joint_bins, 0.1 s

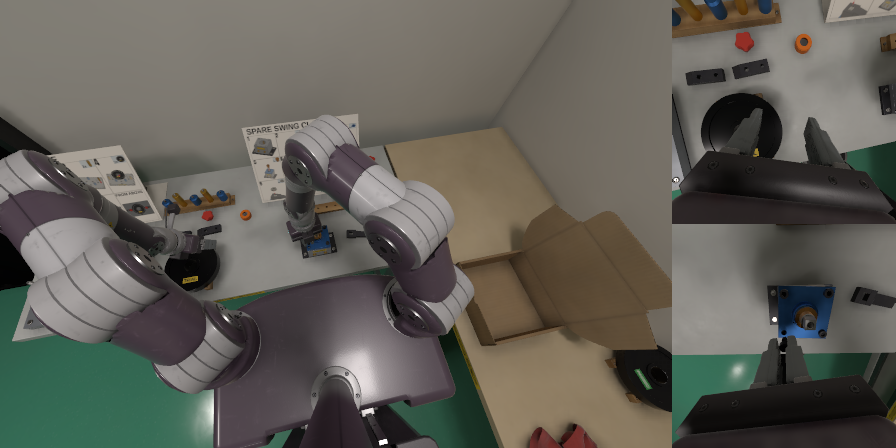R joints -34 35 38 93 1 14 -156, 351 12 135, -1 0 -100, 17 -99 0, 12. L joints 35 29 38 104 104 19 22, 397 339 165, 36 -14 -92, -35 -94 0, 60. Torso joints 905. Base. Camera 5 -10 902, 45 -10 -89, -20 -98 0

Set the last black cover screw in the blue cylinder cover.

128 129 128 127 128 127 128 0 128 128 128 128 128 128 128 163 128 128 128 128
